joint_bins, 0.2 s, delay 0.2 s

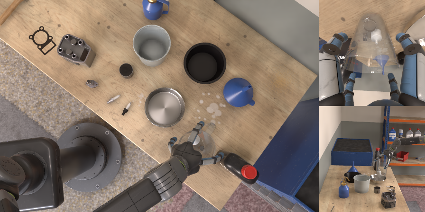R joints -39 -43 -109 90 138 -46 136, 41 -633 978, 21 -48 -85, 89 -26 37, 146, tips 0 -81 147, 81 0 147, 0 81 147, -81 0 147. Camera 106 -518 1807, 10 -1 -99, -13 -99 0

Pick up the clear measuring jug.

128 128 128 128 128 128 128 206 128 134 129 119 128 129 128 119 129 137 128 129
